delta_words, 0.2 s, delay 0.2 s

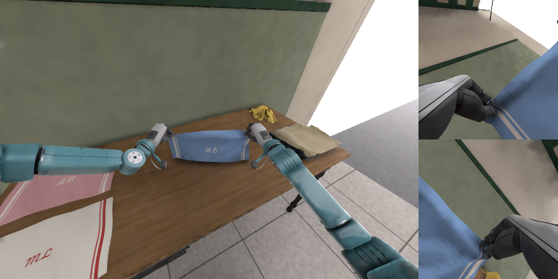R 174 386 501, -19 65 74, -17 -76 62, 0, tips 12 47 123, 22 49 125, 5 56 126. L -177 386 500, 20 65 74, -16 76 -63, 0, tips 15 -39 125, 22 -51 126, 5 -47 125. Base. Head 0 40. Camera 1388, 0 64 77, 100 0 0

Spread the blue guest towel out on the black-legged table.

R down 31 near 35 tipnear 1t508533481i496474485m500487493 L down 32 near 35 tipnear 1 tipleft 1t505460477i496527485m500512492
